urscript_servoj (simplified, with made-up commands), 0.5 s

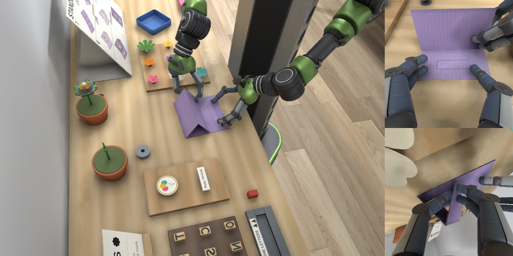R joints -34 -35 108 -35 -48 -58, 304 -78 822, 32 53 -78, -60 76 27, 1, tips 0 2 141, 12 21 146, -12 20 146. L joints -15 -32 98 64 -64 10, 290 26 820, 60 -49 -63, -69 -72 -9, 80, tips 0 49 145, 12 -48 147, -12 -48 146. Torso joints 737. Base. Camera 861 269 1564, -50 -30 -81, -55 83 4
right: servoj([-0.6004, -0.6034, 1.8872, -0.6037, -0.8300, -1.0208])
right: rq_move(253)
right: set_thumb([0.000, 0.002, 0.141])
right: set_index([0.012, 0.021, 0.146])
right: set_middle([-0.012, 0.020, 0.146])
left: servoj([-0.2591, -0.5563, 1.7074, 1.1156, -1.1242, 0.1825])
left: rq_move(93)
left: set_thumb([0.000, 0.049, 0.145])
left: set_index([0.012, -0.048, 0.147])
left: set_middle([-0.012, -0.048, 0.146])
set_torso([0.737])
set_base([0.000, 0.000, 0.0000])

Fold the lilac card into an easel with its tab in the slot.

right: servoj([-0.5993, -0.6012, 1.8896, -0.6070, -0.8408, -1.0233])
right: rq_move(255)
right: set_thumb([0.000, 0.005, 0.140])
right: set_index([0.012, 0.012, 0.144])
right: set_middle([-0.012, 0.015, 0.145])
left: servoj([-0.2677, -0.5509, 1.6899, 1.1082, -1.1161, 0.1892])
left: rq_move(82)
left: set_thumb([0.000, 0.054, 0.145])
left: set_middle([-0.012, -0.049, 0.148])
set_torso([0.735])
set_base([0.000, 0.000, -0.0001])
